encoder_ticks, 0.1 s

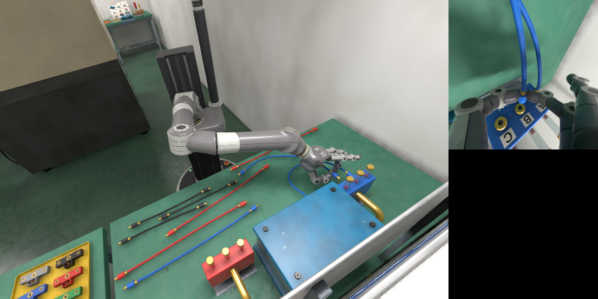R joints 7 78 83 94 -107 43 -17, 574 573 87, 23 70 -68, -27 72 64, 11, tips 0 -19 158, 30 93 177, 0 15 160, -30 107 171. Torso joints 682. Base. Camera 1047 119 811, -72 3 -70, 16 98 -12
2127,2940,2992,3117,835,2538,1854,11,0,-19,158,30,93,177,0,15,160,-30,107,171,682,0,0,2048

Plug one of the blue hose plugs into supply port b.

2127,2942,2993,3118,831,2540,1856,0,0,-10,153,30,93,177,0,1,153,-30,106,171,682,0,0,2048
